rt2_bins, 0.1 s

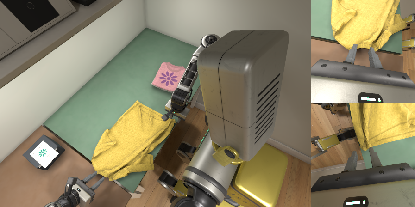R 273 -118 828, 0 0 -100, 100 4 0, 34. L 402 326 825, 3 -74 -68, -100 -4 0, 33. Base. Camera 137 228 1595, 31 -41 -86, -81 -58 -2

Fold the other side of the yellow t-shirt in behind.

0 128 128 132 128 128 128 176 128 129 132 131 128 128 178 128 128 128
